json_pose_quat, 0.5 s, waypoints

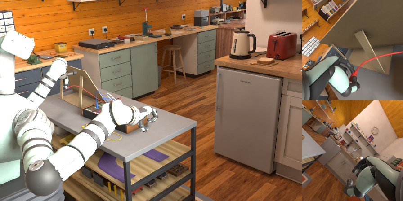R 389 -460 251, 50 0 -87, 87 0 50, 12, tips 14 22 90, 14 56 91, 6 37 62. L 570 464 137, 4 0 -100, -52 -86 -2, 1, tips 14 -28 89, 18 -47 91, 5 -37 53. Base. Camera -338 -1235 748, 64 68 -35, 72 -69 -4
{"right": {"position": [0.389, -0.460, 0.251], "rotation": [0.181, 0.681, 0.685, 0.184], "gripper": 0.012, "thumb": [0.014, 0.022, 0.090], "index": [0.014, 0.056, 0.091], "middle": [0.006, 0.037, 0.062]}, "left": {"position": [0.570, 0.464, 0.137], "rotation": [0.004, -0.963, 0.268, -0.022], "gripper": 0.001, "thumb": [0.014, -0.028, 0.089], "index": [0.018, -0.047, 0.091], "middle": [0.005, -0.037, 0.053]}, "base": [0.000, 0.000, 0.000]}

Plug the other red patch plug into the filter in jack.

{"right": {"gripper": 0.013, "middle": [0.005, 0.036, 0.061]}, "left": {"position": [0.583, 0.484, 0.180], "rotation": [-0.037, -0.957, 0.207, -0.201], "gripper": 0.000, "thumb": [0.016, -0.034, 0.087], "index": [0.017, -0.040, 0.088]}}
